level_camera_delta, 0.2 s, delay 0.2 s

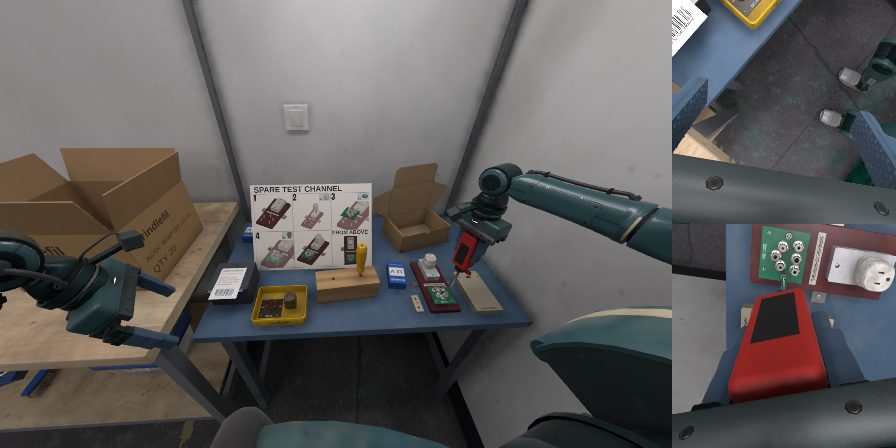R 350 414 437, 0 100 -2, -40 2 92, 42. L -306 370 231, 38 89 24, 53 -1 -85, 110. Camera 1413, 0 59 81, 100 0 0

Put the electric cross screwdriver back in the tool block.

R426465498500505500490 L500500499500500500500
